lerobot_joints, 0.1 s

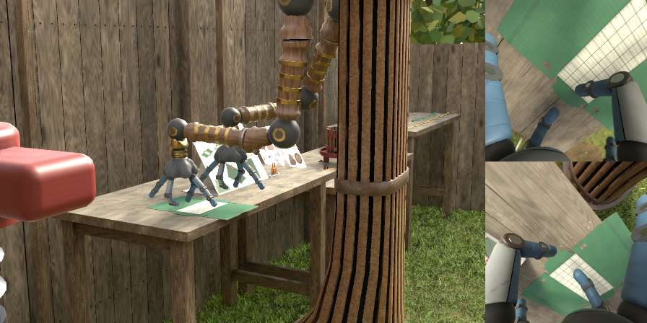R joints 42 34 -108 99 33 -85 -17, 462 11 59, 0 4 -100, 9 100 4, 51, tips 0 -37 167, 146 0 158, 0 33 163, -146 0 158. L joints -17 0 20 95 2 -95 82, 542 251 39, 0 -4 -100, -9 -100 4, 49, tips 0 36 166, 146 0 158, 0 -33 163, -146 0 158. Torso joints 616. Base. Camera -731 2265 615, 44 -88 -17, -89 -45 -1
{"right_j1.pos": 42.3, "right_j2.pos": 33.9, "right_j3.pos": -108.1, "right_j4.pos": 99.0, "right_j5.pos": 33.1, "right_j6.pos": -85.5, "right_j7.pos": -17.4, "right_grip.pos": 26, "right_thumb_x.pos": 0.0, "right_thumb_y.pos": -37.0, "right_thumb_z.pos": 167.5, "right_index_x.pos": 145.5, "right_index_y.pos": 0.1, "right_index_z.pos": 157.5, "right_middle_x.pos": -0.1, "right_middle_y.pos": 33.5, "right_middle_z.pos": 163.1, "right_ring_x.pos": -145.6, "right_ring_y.pos": -0.1, "right_ring_z.pos": 157.5, "left_j1.pos": -17.3, "left_j2.pos": 0.4, "left_j3.pos": 20.2, "left_j4.pos": 94.8, "left_j5.pos": 2.3, "left_j6.pos": -95.3, "left_j7.pos": 82.4, "left_grip.pos": 25, "left_thumb_x.pos": 0.0, "left_thumb_y.pos": 35.8, "left_thumb_z.pos": 165.8, "left_index_x.pos": 145.9, "left_index_y.pos": 0.1, "left_index_z.pos": 157.5, "left_middle_x.pos": 0.3, "left_middle_y.pos": -32.9, "left_middle_z.pos": 162.9, "left_ring_x.pos": -145.7, "left_ring_y.pos": 0.1, "left_ring_z.pos": 157.6, "t1.pos": 616.1, "forward.pos": 0.0, "left.pos": 0.0, "turn_left.pos": 0.0}

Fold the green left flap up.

{"right_j1.pos": 40.2, "right_j2.pos": 33.4, "right_j3.pos": -106.3, "right_j4.pos": 95.3, "right_j5.pos": 32.8, "right_j6.pos": -83.1, "right_j7.pos": -18.7, "right_grip.pos": 21, "right_thumb_x.pos": 0.0, "right_thumb_y.pos": -35.0, "right_thumb_z.pos": 168.8, "right_index_x.pos": 144.7, "right_index_y.pos": 0.1, "right_index_z.pos": 158.4, "right_middle_x.pos": -0.1, "right_middle_y.pos": 29.7, "right_middle_z.pos": 161.8, "right_ring_x.pos": -144.7, "right_ring_y.pos": -0.1, "right_ring_z.pos": 158.4, "left_j1.pos": -16.9, "left_j2.pos": 0.5, "left_j3.pos": 20.4, "left_j4.pos": 93.7, "left_j5.pos": 2.7, "left_j6.pos": -94.2, "left_j7.pos": 81.9, "left_grip.pos": 19, "left_thumb_x.pos": 0.0, "left_thumb_y.pos": 32.9, "left_thumb_z.pos": 167.3, "left_index_x.pos": 142.9, "left_index_y.pos": 0.1, "left_index_z.pos": 159.5, "left_middle_x.pos": 0.3, "left_middle_y.pos": -26.8, "left_middle_z.pos": 160.3, "left_ring_x.pos": -143.3, "left_ring_y.pos": 0.1, "left_ring_z.pos": 159.4, "t1.pos": 616.1, "forward.pos": 0.0, "left.pos": 0.0, "turn_left.pos": 0.0}
